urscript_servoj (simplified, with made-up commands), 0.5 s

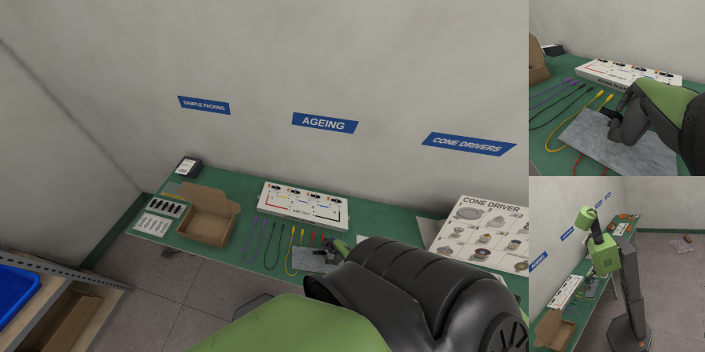R joints -48 39 87 15 79, 214 -354 73, 29 48 -83, 90 -43 6, 8, tips 18 29 107, 19 59 108, 6 44 66, -10 42 59. Torso joints 907. Base. Camera 119 -34 857, 57 -28 -77, -44 -90 0
servoj([-0.8331, 0.6885, 1.5136, 0.2553, 1.3763])
rq_move(235)
set_thumb([0.018, 0.029, 0.107])
set_index([0.019, 0.059, 0.108])
set_middle([0.006, 0.044, 0.066])
set_ring([-0.010, 0.042, 0.059])
set_torso([0.907])
set_base([0.000, 0.000, 0.0000])

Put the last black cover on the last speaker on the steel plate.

servoj([-0.7714, 0.6421, 1.6331, -0.1736, 1.1708])
rq_move(244)
set_thumb([0.017, 0.031, 0.105])
set_index([0.019, 0.055, 0.107])
set_base([0.000, 0.000, -0.0001])
